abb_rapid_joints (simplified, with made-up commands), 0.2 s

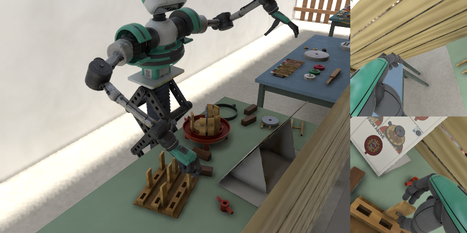R joints 83 76 -109 85 103 -23 -18, 509 -428 871, 3 2 -100, 95 30 4, 29, tips 15 24 124, 24 69 126, 6 69 125, -10 41 66, -21 39 60. L joints 55 75 -22 101 64 -92 33, 485 457 1193, -1 0 -100, -94 -34 1, 96, tips 15 32 111, 21 -125 111, 4 -125 113, -12 -126 108, -30 -122 88. Torso joints 326. Base. Camera 1064 -1177 1695, -54 66 -52, 78 62 -3
T_ROB_R: MoveAbsJ [82.6,75.7,-108.9,85.1,103.4,-22.8,-18.3], v10, fine, tool0;
T_ROB_R: g_MoveTo 29.5;
T_ROB_R: Set_thumb [14.8,24.4,124.4];
T_ROB_R: Set_index [24.2,68.8,125.5];
T_ROB_R: Set_middle [6.3,68.9,125.3];
T_ROB_R: Set_ring [-9.9,40.6,65.9];
T_ROB_R: Set_little [-21.2,39.1,59.6];
T_ROB_L: MoveAbsJ [55.1,75.2,-22.4,101.0,64.1,-91.7,32.5], v10, fine, tool0;
T_ROB_L: g_MoveTo 96.0;
T_ROB_L: Set_thumb [15.0,32.0,111.3];
T_ROB_L: Set_index [21.0,-125.0,111.2];
T_ROB_L: Set_middle [3.7,-125.4,112.5];
T_ROB_L: Set_ring [-12.4,-125.9,108.5];
T_ROB_L: Set_little [-29.8,-121.7,87.6];
Set_torso [325.9];
Set_base [0.0,0.0,0.0];

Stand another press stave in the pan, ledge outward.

T_ROB_R: MoveAbsJ [82.5,75.6,-108.9,84.9,103.4,-22.8,-18.4], v10, fine, tool0;
T_ROB_R: g_MoveTo 28.4;
T_ROB_R: Set_thumb [14.9,25.9,124.4];
T_ROB_R: Set_index [24.1,68.1,125.6];
T_ROB_R: Set_middle [6.3,67.5,125.3];
T_ROB_R: Set_ring [-9.9,40.6,65.8];
T_ROB_R: Set_little [-21.0,39.0,59.6];
T_ROB_L: Set_thumb [15.1,31.9,111.5];
T_ROB_L: Set_index [20.9,-124.7,111.7];
T_ROB_L: Set_middle [3.8,-125.2,111.8];
T_ROB_L: Set_ring [-12.5,-126.5,108.6];
T_ROB_L: Set_little [-29.8,-121.8,87.6];
Set_base [0.0,0.1,0.0];
